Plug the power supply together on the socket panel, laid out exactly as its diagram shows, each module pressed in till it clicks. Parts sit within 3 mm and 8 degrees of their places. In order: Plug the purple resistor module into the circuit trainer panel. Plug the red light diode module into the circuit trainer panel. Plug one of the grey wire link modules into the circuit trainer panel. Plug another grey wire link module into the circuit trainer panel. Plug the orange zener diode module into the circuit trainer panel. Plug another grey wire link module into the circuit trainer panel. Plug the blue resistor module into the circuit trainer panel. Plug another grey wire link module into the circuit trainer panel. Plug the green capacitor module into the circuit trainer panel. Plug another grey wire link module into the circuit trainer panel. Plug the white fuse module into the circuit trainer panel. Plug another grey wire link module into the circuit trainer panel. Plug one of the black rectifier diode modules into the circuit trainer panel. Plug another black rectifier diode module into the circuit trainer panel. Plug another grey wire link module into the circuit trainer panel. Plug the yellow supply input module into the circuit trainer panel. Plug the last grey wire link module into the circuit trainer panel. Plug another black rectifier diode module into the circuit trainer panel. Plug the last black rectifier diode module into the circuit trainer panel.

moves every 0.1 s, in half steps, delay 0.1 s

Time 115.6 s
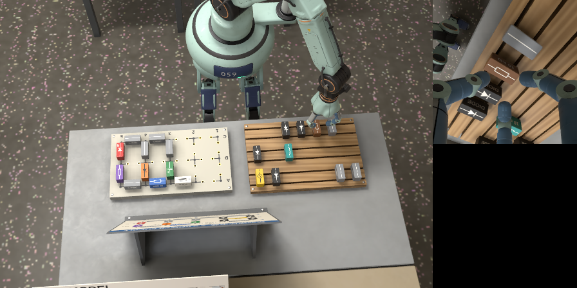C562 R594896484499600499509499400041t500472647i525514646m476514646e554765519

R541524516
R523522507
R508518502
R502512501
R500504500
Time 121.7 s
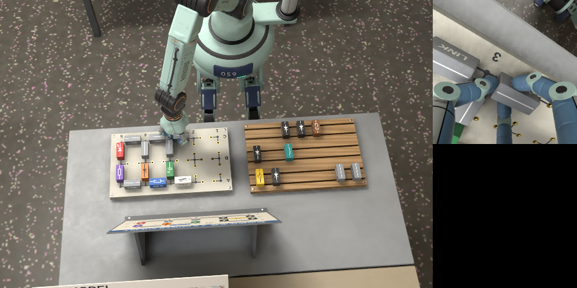C562 R467909474500600499600500508021t500483645i517509644m483508644e490769506

hold
hold
R502514501
R500506500t500514494i482491491m518492491
R500504500t500505498i494497497m507497497
Rt500499500i501500500m499500500
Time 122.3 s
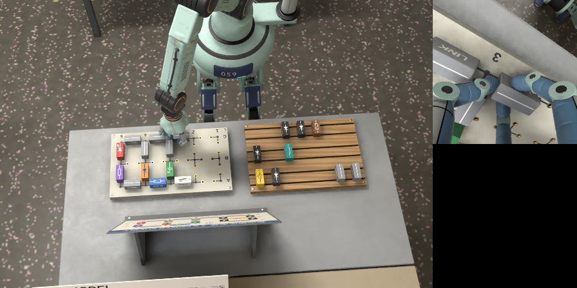C562 R466909474500600500600500509021t500483645i517508644m483508644e490769507

R501504498t500497500i502501500m498501500
R501500498t500496500i503501500m497502500
R500486500t500497500
R502470501i501501500m499501500
R513454498500504500500t500498500
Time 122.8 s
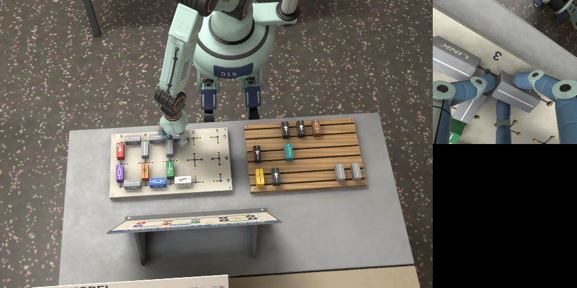C562 R467906474500600500600500508029t500478645i521509645m479509645e491767508

R531444495500512500500t500497501i501502501m498502501
R554452490500530500500t500496501i502503501m498503501
R574464486502550501500t500496501m497503501
R581480484502560501500t500497501i502503501m498503501
R580494486501562498500i502502501
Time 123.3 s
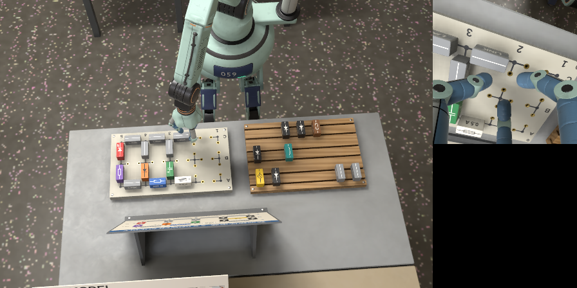C562 R482895471499600500597501475036t500474646i522512646m477512646e502759515

R583500485501564498500
R585500486500564500500
R583500485500564500500
R583500485501564498500
R583500485501564498500
